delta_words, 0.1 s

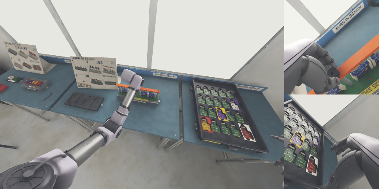R 610 494 53, 34 93 15, 41 -28 87, 96, tips 15 -12 123, 26 105 124, 5 106 125, -16 106 122, -40 102 103. L -35 584 517, -1 100 0, -33 0 -95, 19, tips 15 -30 124, 22 -64 125, 5 -64 125, -12 -42 56, -28 -39 51. Base. Camera 744, 0 80 60, 100 0 0

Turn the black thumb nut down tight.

R right 0 tipaway 0t500500500 L right 0 tipnear 1 cw 29 close 15t503470488i499515495m500514494r500500500l500500500 B500500500
